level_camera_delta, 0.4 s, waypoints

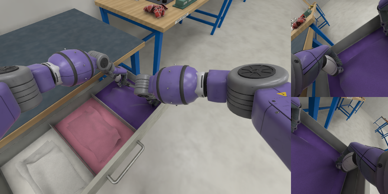R 28 554 366, -8 99 -11, 56 14 82, 0, tips 16 44 123, 22 53 127, 3 50 125, -12 47 122. L -134 555 482, -8 99 -11, -60 -13 -79, 1, tips 15 -40 123, 21 -55 125, 4 -56 125, -13 -50 122. Base. Head 6 54. Camera 1278, 0 81 58, 100 0 0

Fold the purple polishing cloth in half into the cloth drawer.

R502499501502500499500t500500499i499503500m501507500r500508500 L501499502502501498499t501497498i500499499m500496500r500489501 B500500500
